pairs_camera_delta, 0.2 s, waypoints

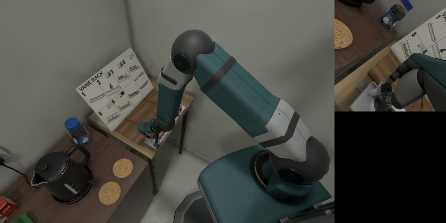R -97 124 917, 9 51 85, -90 -32 28, 9, tips 13 29 124, 15 62 125, 7 44 64. Base. Camera 878, 0 -62 -79

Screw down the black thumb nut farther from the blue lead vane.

position x=+1 y=+0 z=+1 rotation rx=-6.8 ry=+4.1 rz=+12.1 grip=-9 thumb thumb_x=+7 thumb_y=+27 thumb_z=-10 index index_x=+5 index_y=-27 index_z=-11 middle middle_x=+0 middle_y=+1 middle_z=-2 | base forward=+0 left=+0 turn_left=-0.1
